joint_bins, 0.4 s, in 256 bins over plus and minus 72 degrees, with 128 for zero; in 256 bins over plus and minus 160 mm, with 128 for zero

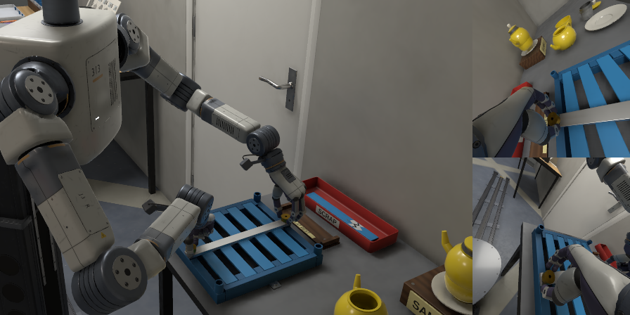R joints 39 26 -84 108 55 -53 -23, 309 54 819, 1 -1 -100, -14 99 -1, 34, tips 15 22 124, 24 71 125, 6 71 125, -10 40 66, -21 39 59. L joints 22 47 -43 96 45 -46 7, 531 246 821, 0 0 -100, -88 47 0, 19, tips 15 -29 124, 23 -63 125, 6 -63 124, -10 -42 57, -22 -42 52. Torso joints 787. Base. Camera 569 -1024 1663, -13 88 -47, 98 17 5

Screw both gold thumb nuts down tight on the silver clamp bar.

143 114 120 107 171 106 58 90 128 128 128 128 128 128 128 128 128 128 128 128 128 128 128 146 125 118 104 189 111 32 11 128 128 128 128 128 128 128 128 128 128 128 128 128 128 128 128 128 128 128
